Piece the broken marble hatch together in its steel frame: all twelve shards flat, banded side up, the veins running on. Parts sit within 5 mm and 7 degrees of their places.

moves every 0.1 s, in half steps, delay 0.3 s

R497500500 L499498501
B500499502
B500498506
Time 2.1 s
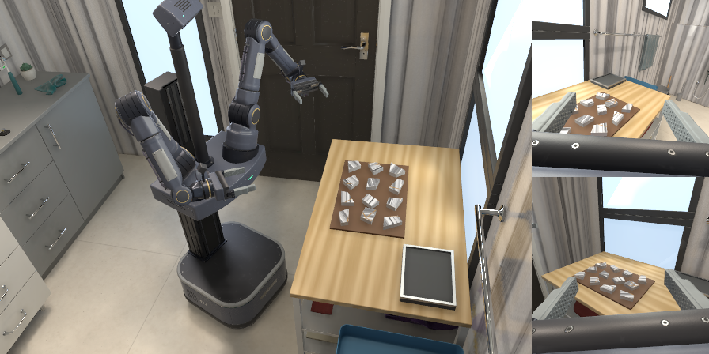C539 R459740546594507534534489407110e376670557 L524742673533507406406498467110e471674699

L499500499 B500496512
B500493519
B500490526
R499498499 B500488532
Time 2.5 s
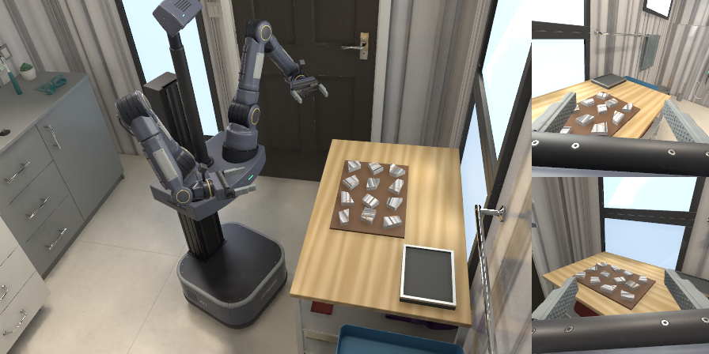C539 R460740546593507535536489407110e376670556 L523742675534507406406498465110e469674699

B500487538
L497498500 B501485544
B501482550
B501480556
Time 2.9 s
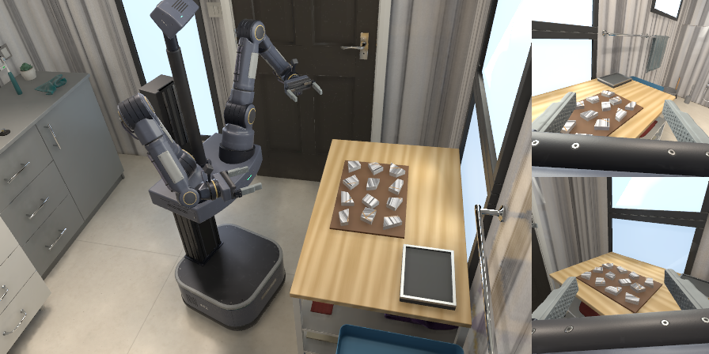C539 R465740548590507543544489411110e381670550 L516742681542507410410498457110e461674701

B501478560
B501476565
B501475570
B502474574
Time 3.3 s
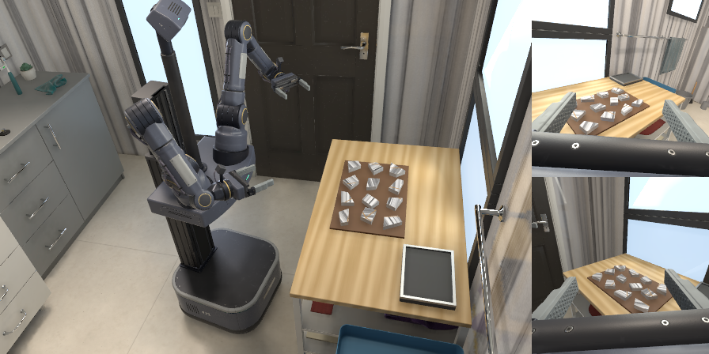C539 R474740552581507558559489420110e390670541 L501742692557507418418497442110e446674702

B502472578
B502471580
B502470585
B502470585
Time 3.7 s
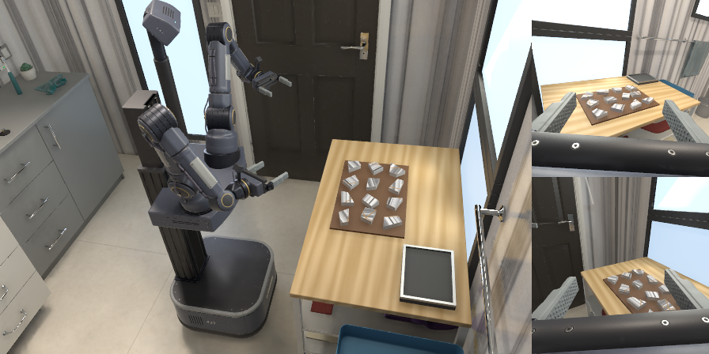C539 R483740558569507572572489432110e403670530 L484742700571507430430498428110e426674700

B502468588
B502467590
B503467592
B503468591
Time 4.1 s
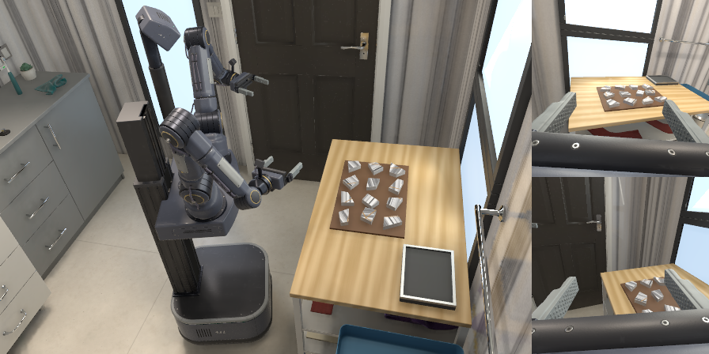C539 R493740568549507587587489452110e422670522 L460742707586507450450497414110e403674692

B503468590
B502468590
B502469588
B502468589
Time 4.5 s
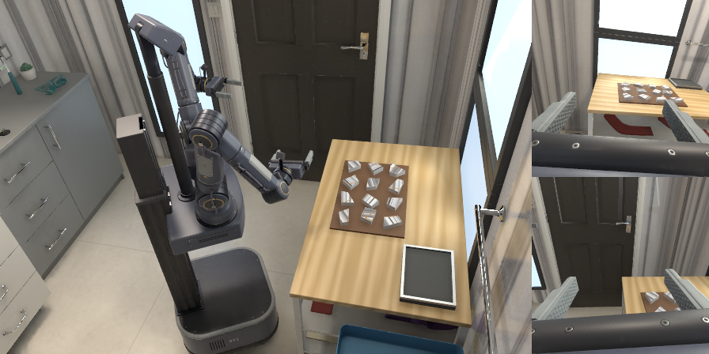C539 R501740581525507597596489476110e445670518 L432742706596507474474498403110e381674677

B502469586
B502470582
B503471583
B502472577
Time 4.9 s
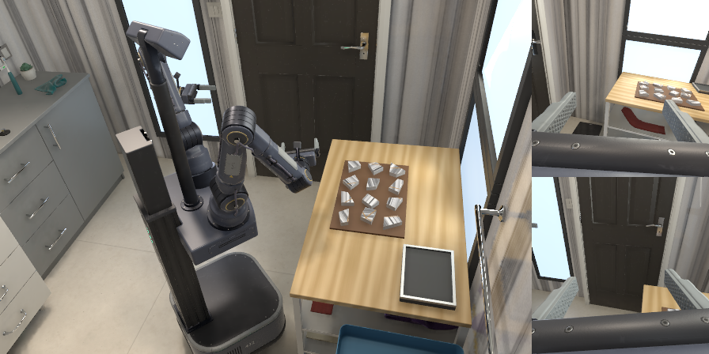C539 R504740594501507600599489500110e465670520 L407742699600507498498498400110e365674659

B502474573
B501475570
B501477566
B501478562
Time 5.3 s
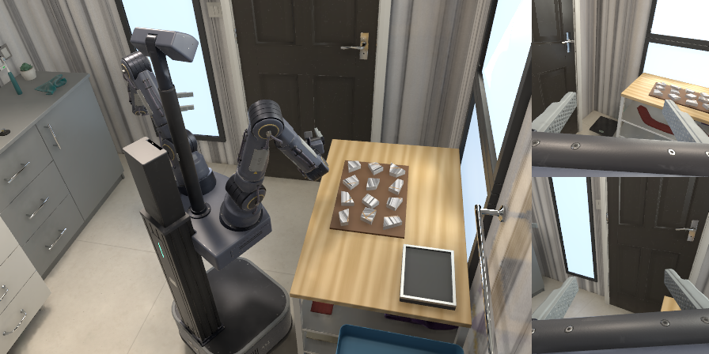C539 R505740608478507597597489523110e484670527 L387742688598507521521498402110e355674639

B501480555
B501482550
B500484545
R499500499 B500486540
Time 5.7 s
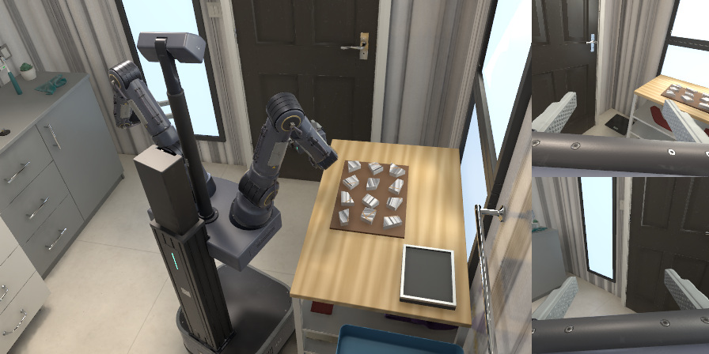C539 R503740618461507592591489539110e496670534 L373742676592507538538498407110e350674622

B500488533
B501490526
B500493519
B500496513
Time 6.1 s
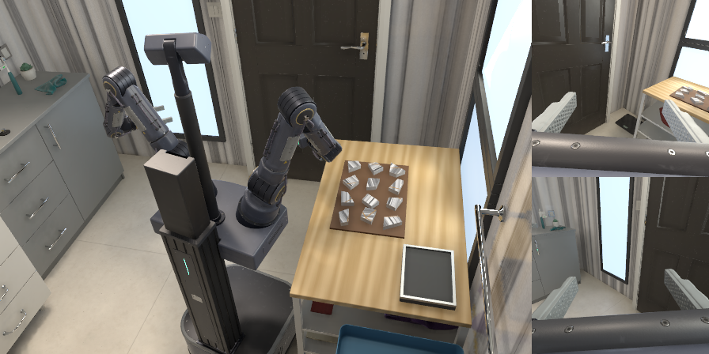C539 R501740624451507587586489550110e504670540 L365742667587507548548498412110e348674611

B500498507
hold
hold
hold
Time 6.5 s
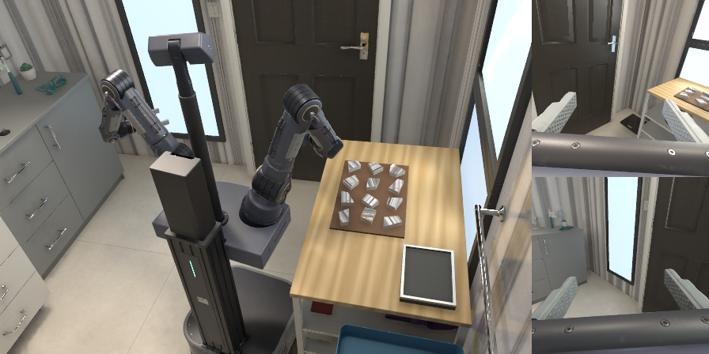C539 R500740627447507585584489553110e507670543 L362742664585507552552498415110e348674607

R506508489494500500460
R514518479486502499460
R523528466475502496460
R527536459466502496460
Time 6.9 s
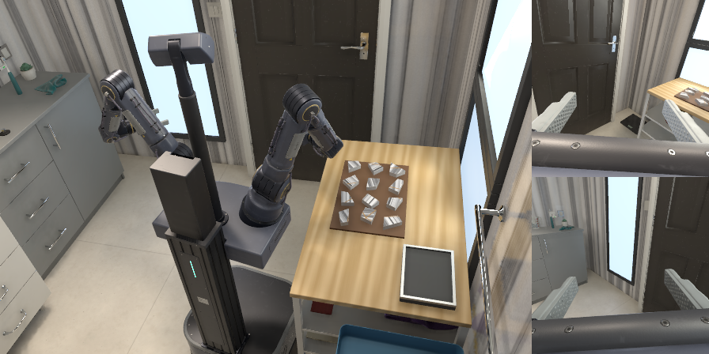C539 R500740626447508585584490553110e507669543 L362742664585507552552498415110e348674607

R534546451462504494460
R535550446461506495467
R537550445459506494500
R537550445458508495500
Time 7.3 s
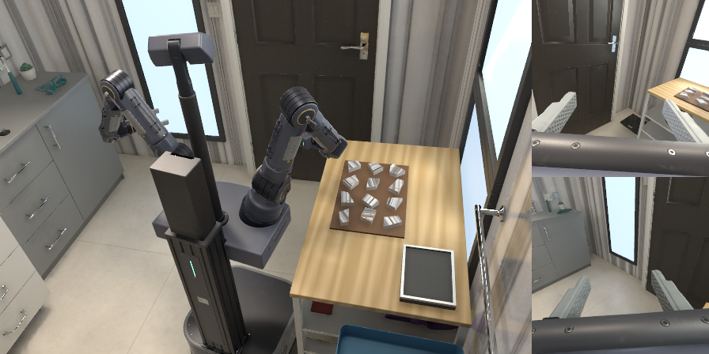C539 R505748619449527582585499553063e503669537 L362742664585507552552498414110e348674607

R537552445459508494500
R535552446459508494500
R535552446459510491500
R537552445459512491500
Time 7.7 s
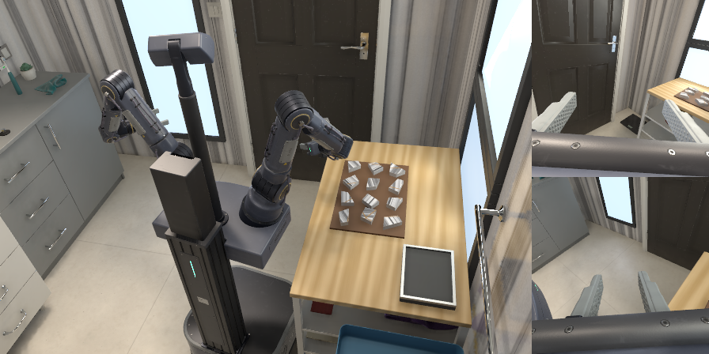C539 R513758607455551573588510547044e500669532 L362742664585507552552498415110e348674607

R535550446462512491500
R538552447461514490500
R537552445461514490500
R537552445462514488500
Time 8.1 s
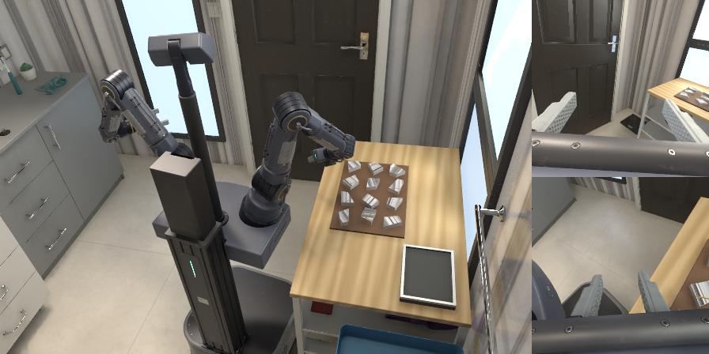C539 R520769596464572559592517536044e499669531 L362742664585507552552498415110e348674607

R538554444462516488500
R537552445464516487500
R537552445462516485500
R537552442464518484500
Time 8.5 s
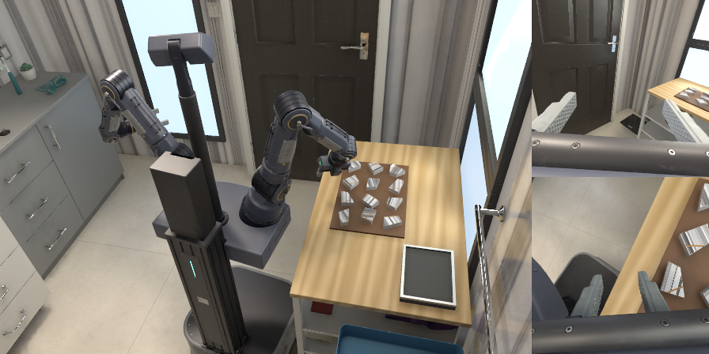C539 R529781584476589538597517519044e500669533 L362742664585507552552498415110e348674607

R537554442465518483500
R537556442465518483500
R535564446468516483500
R530566456472516485500
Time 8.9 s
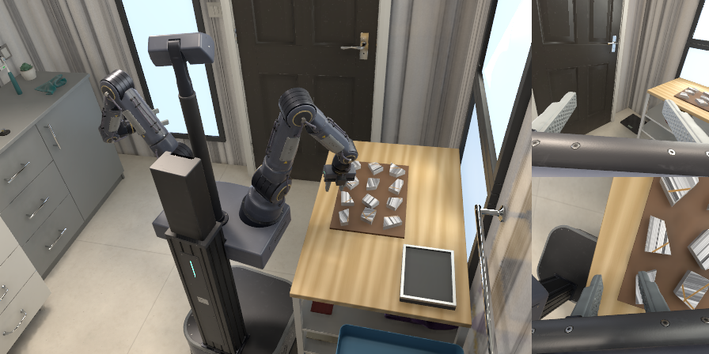C539 R536792572490598517599509504044e504669538 L362742664585507552552498415110e348674607

R520562468482510489500
R509548483490504495500
R502526493
hold
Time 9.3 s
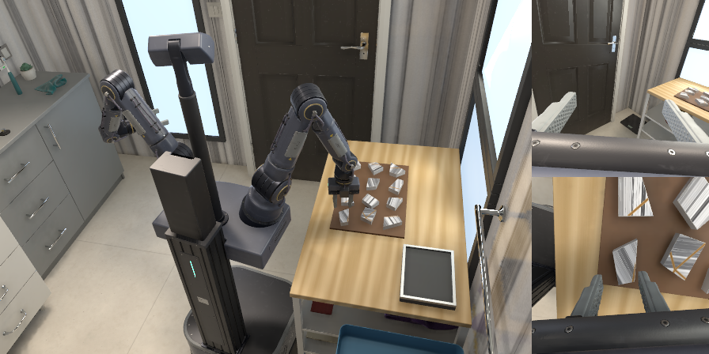C539 R541803565499600501600501495044e514673550 L362742664585507552552498415110e348674607

hold
hold
hold
R503524500500502500500
R503546500
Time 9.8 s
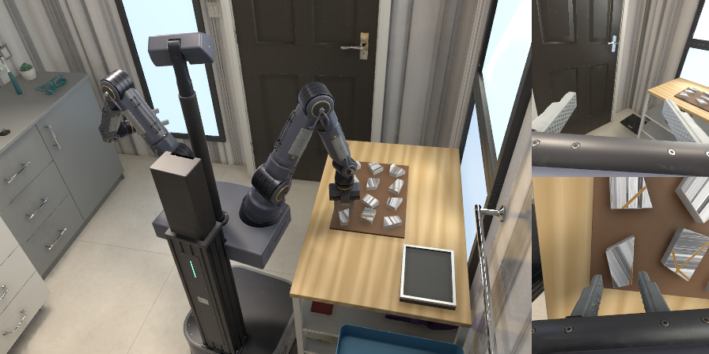C539 R541807564500600500600500494044e518674553 L362742664585507552552498415110e348674607

R503546500
R501528499
R501512499
R500504497
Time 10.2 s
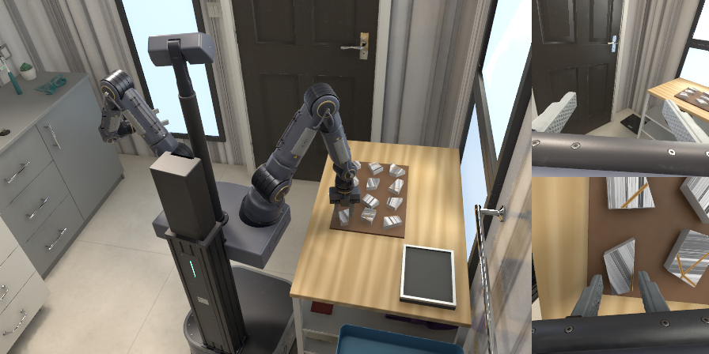C539 R542814565499600500600501493044e524679558 L362742664585507552552498415110e348674607

hold
R499500499501500499460
R500500500501500499460
R500500500500500500460
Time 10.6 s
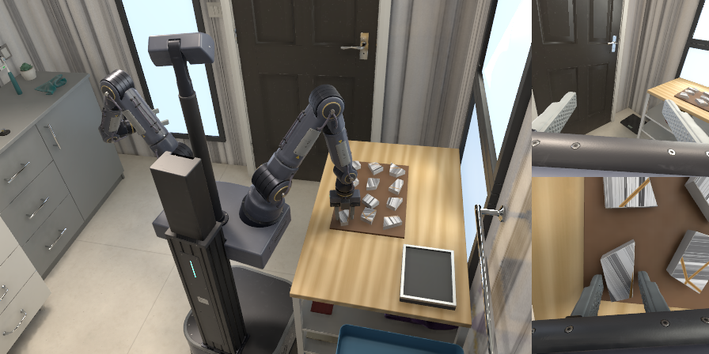C539 R542815564500600500600500493044e526680558 L362742664585507552552498415110e348674607

hold
R499498499500500500465
hold
R499496499
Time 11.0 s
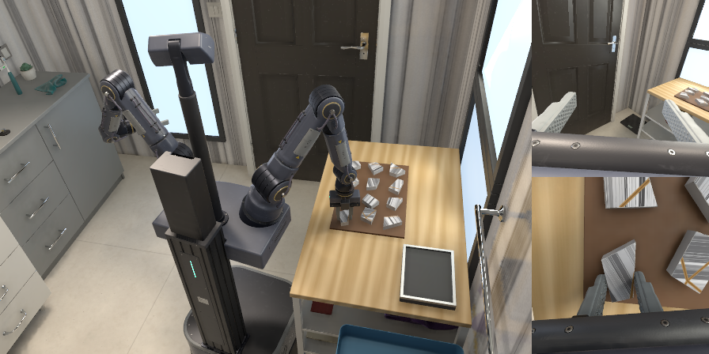C539 R542815565500600500600500493034e526680558 L362742664585507552552498415110e348674607

R500478500
R503456494500498500500
R518440475500490500500
R538436452500480500500
R559452428500470500500
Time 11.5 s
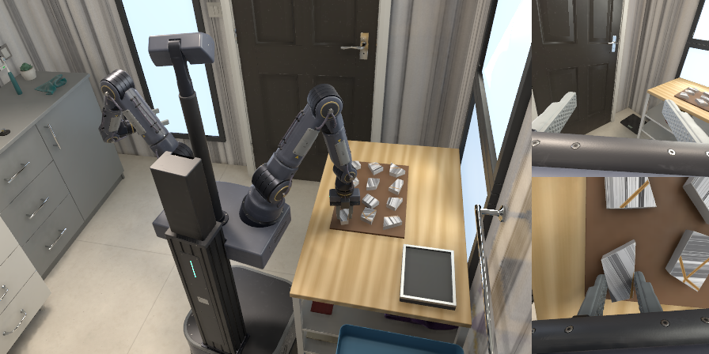C539 R542811564500600500600500494034e522677556 L362742664585507552552498415110e348674607

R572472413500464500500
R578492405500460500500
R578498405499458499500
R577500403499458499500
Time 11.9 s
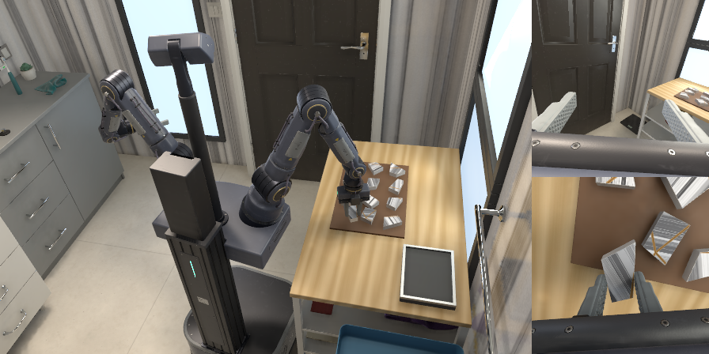C539 R554801549500600501599500516034e516674546 L362742664585507552552498414110e348674607

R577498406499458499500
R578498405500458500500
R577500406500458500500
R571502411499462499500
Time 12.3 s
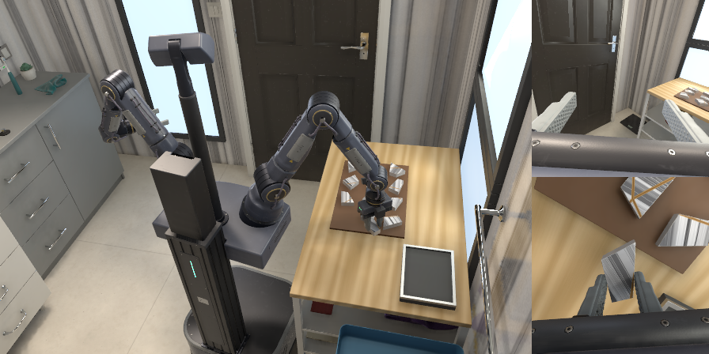C539 R570801530500600500590500544019e524679542 L362742664585507551552498414110e348674607

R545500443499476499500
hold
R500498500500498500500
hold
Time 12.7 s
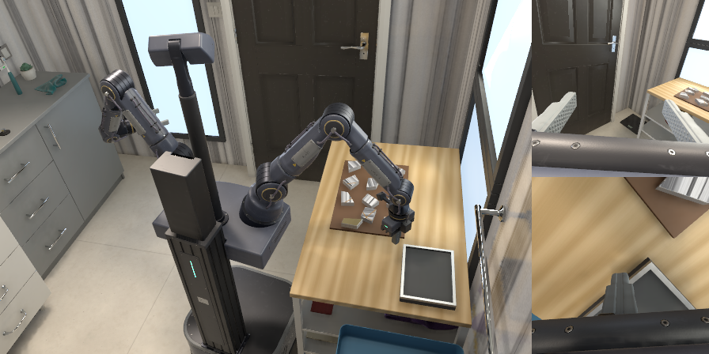C539 R582802516500600500579500561000e533686537 L362742664585507551552498414110e348674607

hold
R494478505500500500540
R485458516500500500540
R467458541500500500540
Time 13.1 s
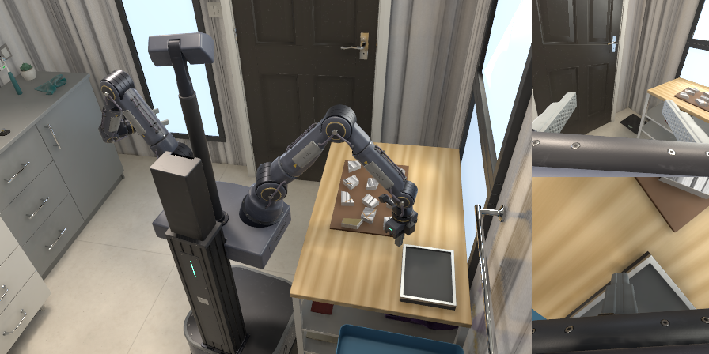C539 R582802515500600500579500562000e533686537 L362742664585507552552498415110e348674607

R450474561500500500540
R453486561500500500540
R462494548500500500540
R478500526501500501540
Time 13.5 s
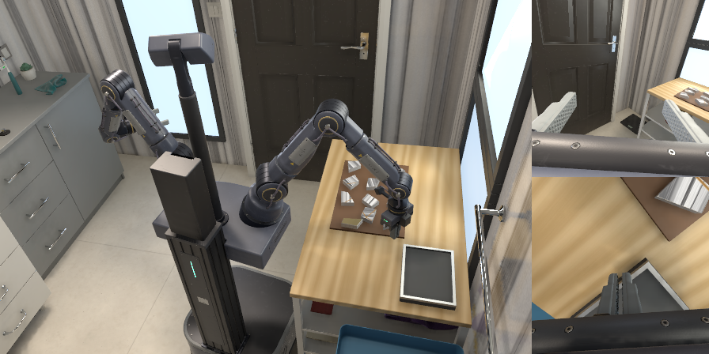C539 R576795523500600500579500562019e525679539 L362742664585507552552498415110e348674607

R492500510501500501540
R499500501500500500538
hold
hold
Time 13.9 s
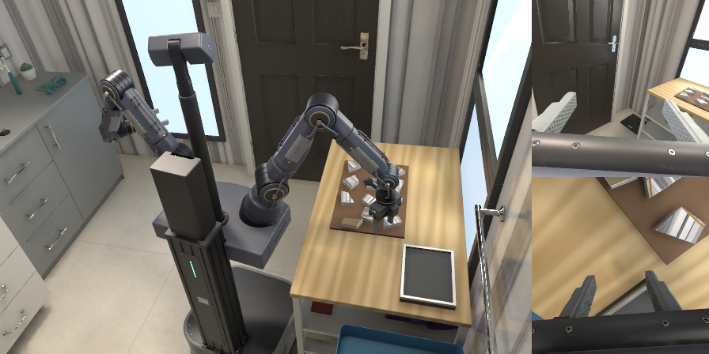C539 R571794530500600501579500562076e521677540 L362742664585507552552498415110e348674607

R500498497500482500460
R501500499500458500460
R500500500500432500460
R500500500500412500500
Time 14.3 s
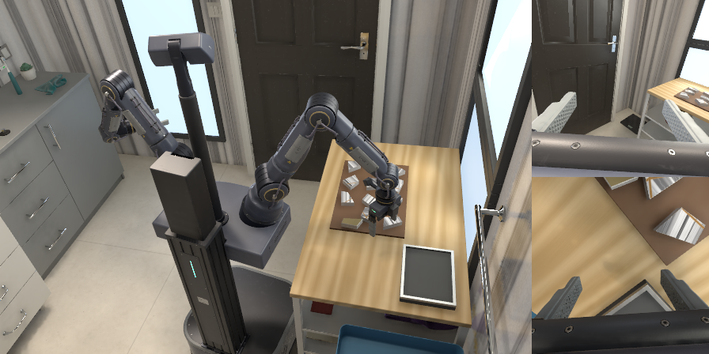C539 R571794530500600500576500565100e520676540 L362742664585507552552498415110e348674607

R499498499500398500462
R499498499500390500500
R500500500500386500500
R500500500500382500500
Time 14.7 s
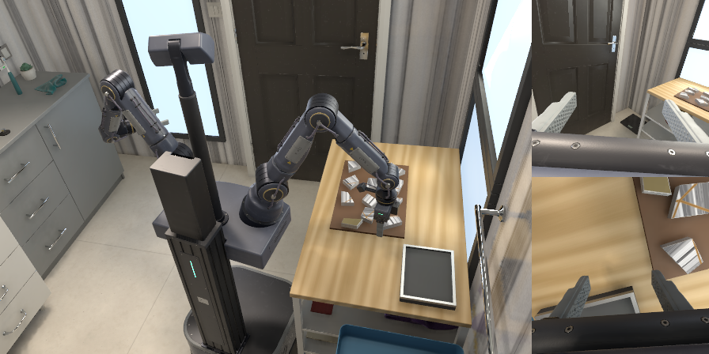C539 R571794530500600500528500596063e520677539 L362742664585507552552498415110e348674607

R500500500500382500500
R499498499500382500500
R500498500500382500500
R500498500501384499500
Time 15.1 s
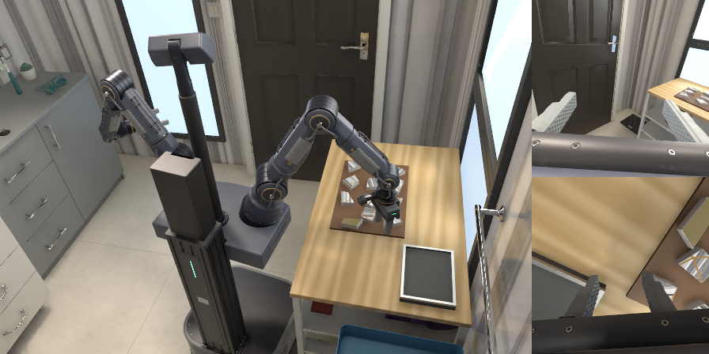C539 R571794530499600500450499587054e520677537 L362742664585507552552498415110e348674607

R500500500501390499500
R499500499499400499500
R499500499499414499500
R499500501501432499500
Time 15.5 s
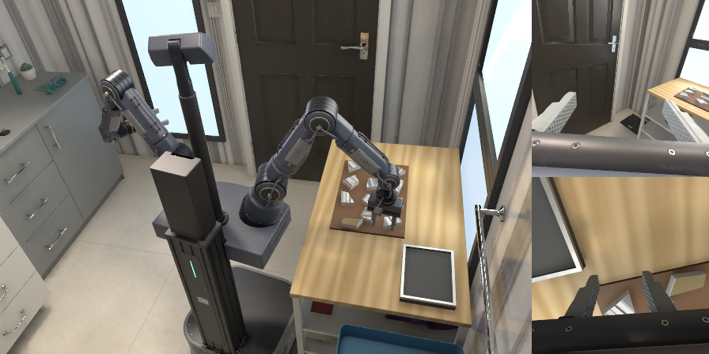C539 R571794530500600501403499524054e520677535 L362742664585507552552498415110e348674607

R491502511510452502500
R482506522515460505500
R476508527520464507500
R474508531521466508500
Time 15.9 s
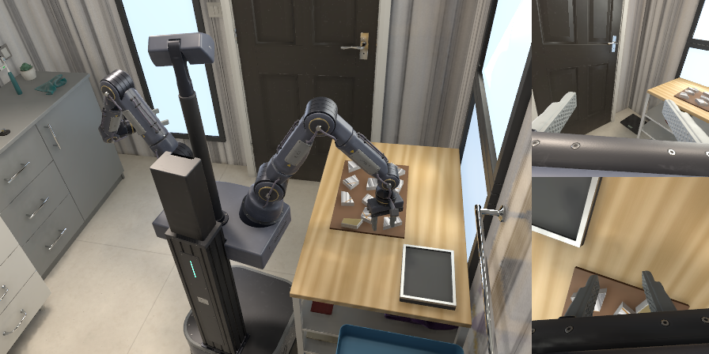C539 R570794531499600504405500470054e519677534 L362742664585507552552498415110e348674607

R474508531521466511500
R476510533519466512500e516514482
R476510533519466512500
R474508531519464515500
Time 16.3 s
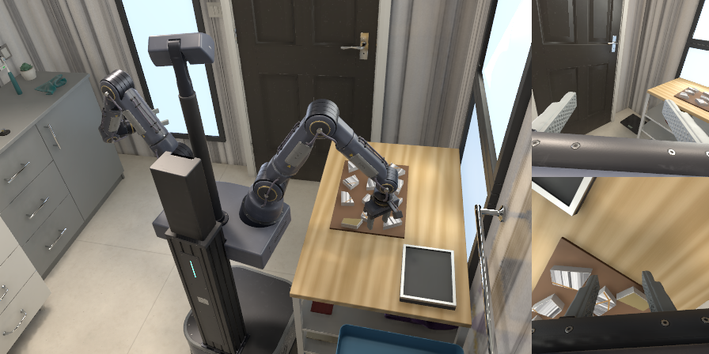C539 R565796537491598515413500450054e521678532 L362742664585507552552498415110e348674607

R473508533518464516500
R474508531516466518500
R473510533516466518500
R473508533515466516500
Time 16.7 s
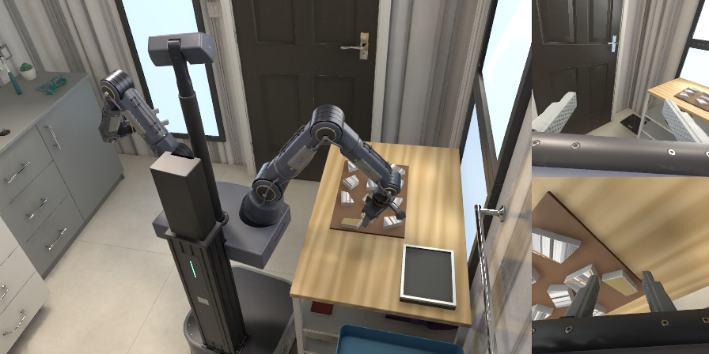C539 R560798543477594524428500431054e525682529 L362742664585507552552498415110e348674607

R471508534513464518500
R473508533512466519500
R473512533510466520500
R474516531509466522500
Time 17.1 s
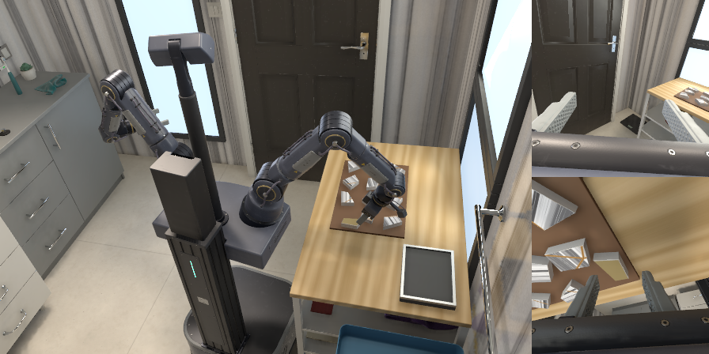C539 R555799550459588526447500415054e531687528 L362742664585507552552498415110e348674607

R478522526506470519500
R482528519505478514500
R488528511501488507500
R494526505
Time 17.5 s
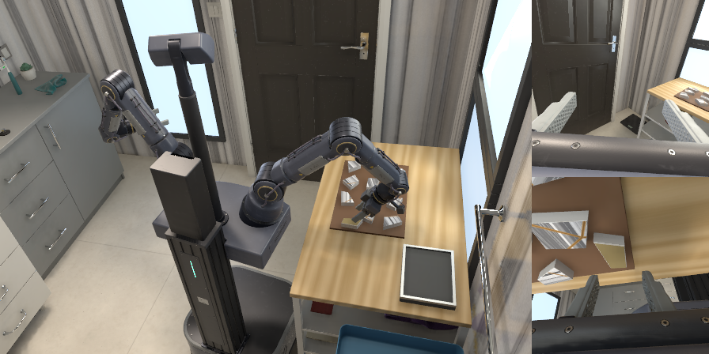C539 R550803556442579519469500405054e539695529 L362742664585507552552498415110e348674607

R499516501500498500500
hold
hold
hold
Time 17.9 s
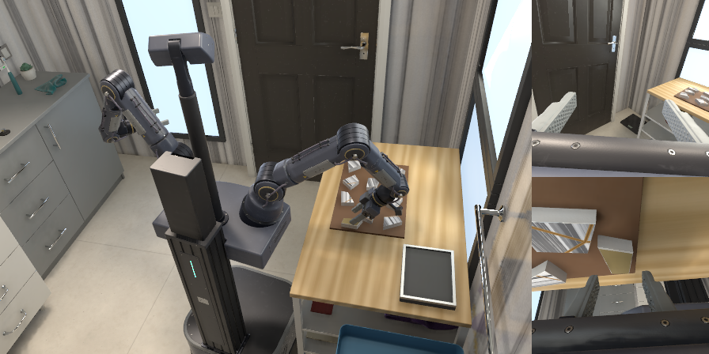C539 R549808558438577516474500403054e543699530 L362742664585507552552498415110e348674607

hold
hold
R499498499
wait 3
R494506500
R490514501
R484524503
R484530506
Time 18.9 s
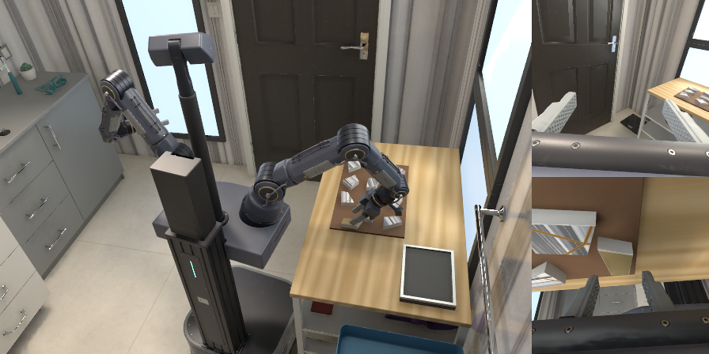C539 R548808558438577516474500403054e543699530 L362742664585507552552498415110e348674607

R490530504
R494522500
R499510499
hold
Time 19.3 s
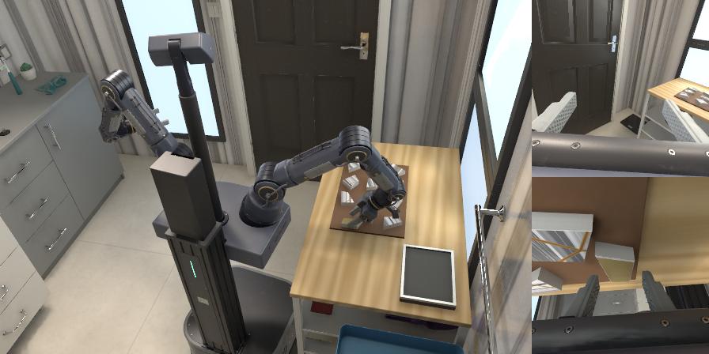C539 R546813559438577516474500403054e545703530 L362742664585507552552498415110e348674607

hold
R499500499500502500460
R499500499500502500460
R499500499500500500460
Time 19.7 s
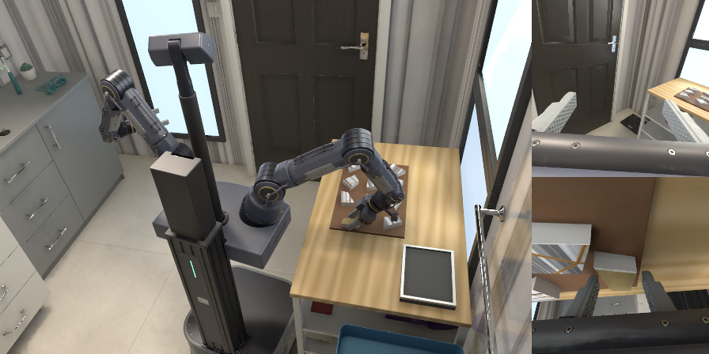C539 R545815559438577516474500403054e546704530 L362742664585507552552498415110e348674607

R500498500500500500460
R500498500500500500464
hold
R500496500
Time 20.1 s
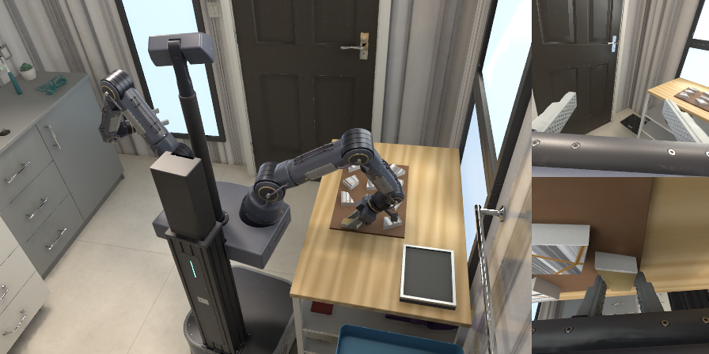C539 R545816559438577517473500404035e546704530 L362742664585507552552498415110e348674607

R500482500
R499464501500500497500
R499452501496502490500
R498450504492502480500
R500462506489502470500
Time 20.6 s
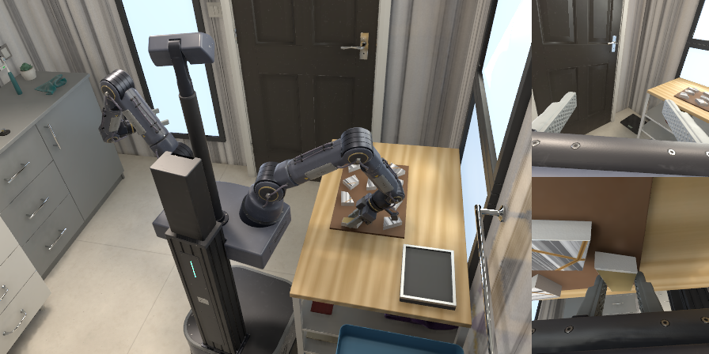C539 R546812559438577517474500404035e544701530 L362742664585507552552498415110e348674607

R501478507486504464500
R500492508485506462500
R500498508483504464500
R500498508482504462500
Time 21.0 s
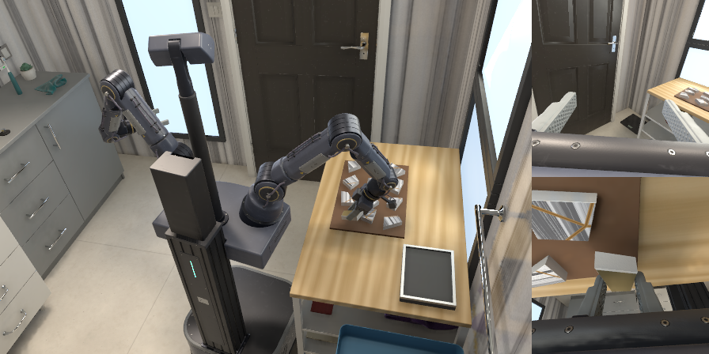C539 R546805560455588512471498404035e534688533 L362742664585507552552498415110e348674607

R501498507482504462500
R501496507482502462500
R500496508482502462500
R498496510482502462500
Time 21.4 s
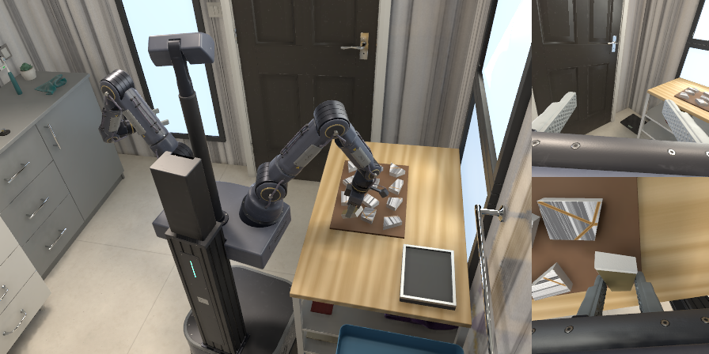C539 R546805562480598501467494406035e525680538 L362742664585507552552498415110e348674607

R498498510481502464500
R498498510481502464500
R498498510479502462500
R500498508481502464500
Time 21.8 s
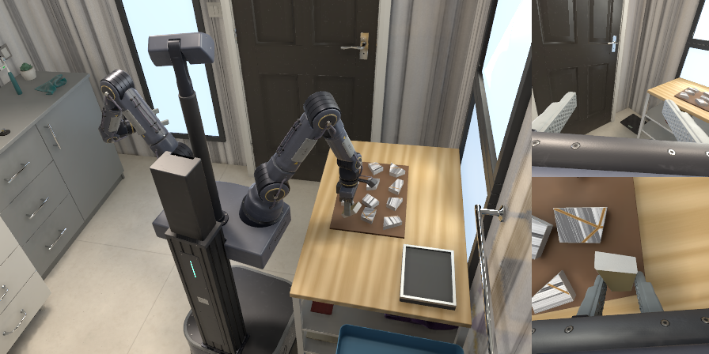C539 R545804563506599488464491407035e521676544 L362742664585507552552498415110e348674607

R501498510481502461500
R500498508479502462500
R500500508479500462500e539538575
R501500510479500462500
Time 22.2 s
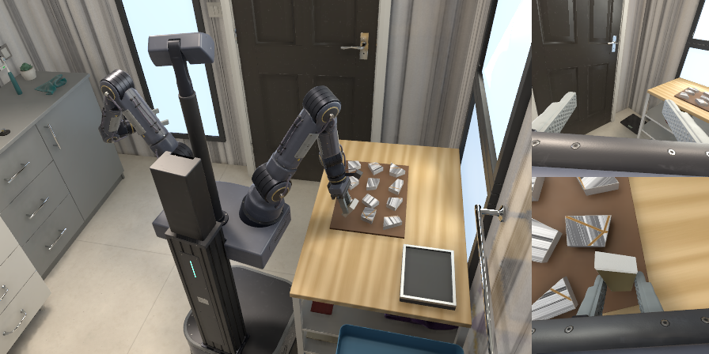C539 R545804566530592474461487409035e523677553 L362742664585507552552498415110e348674607

R499502511481500464500
R498508510480500466500
R498516507483500472500
R498526504488500481500
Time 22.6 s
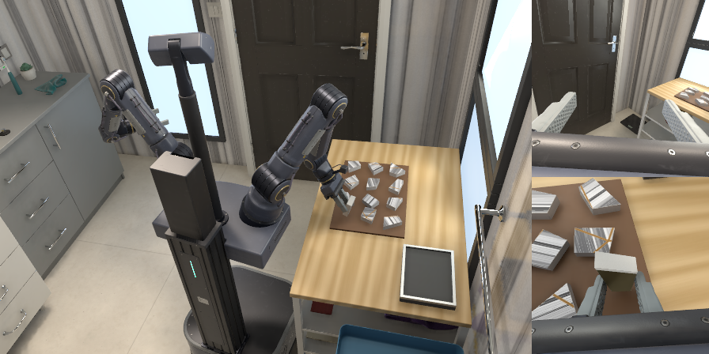C539 R545804568553576462458484411035e530686570 L362742664585507552552498415110e348674607

R499528501493500490500
R499520499
hold
hold
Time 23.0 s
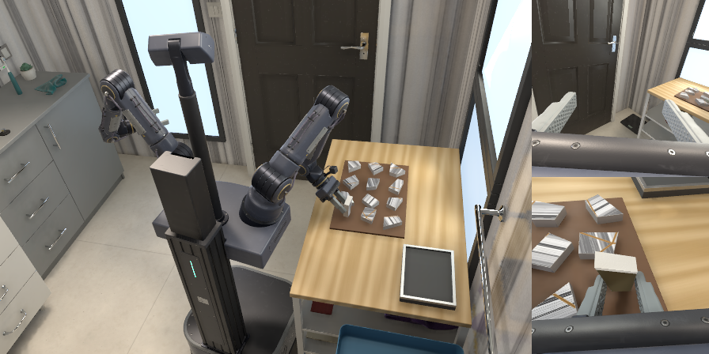C539 R545809569563564455455483412035e534698587 L362742664585507552552497415110e348674607

hold
R500504497
R500510497
R499510499
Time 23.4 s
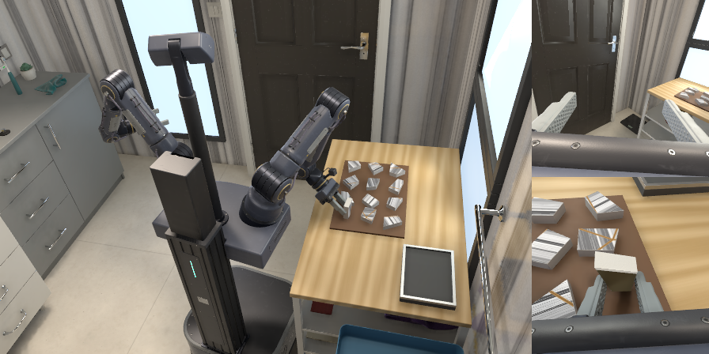C539 R545810569563563455455482412035e534700588 L362742664585507552552498415110e348674607

R500508500500500500521
hold
hold
hold
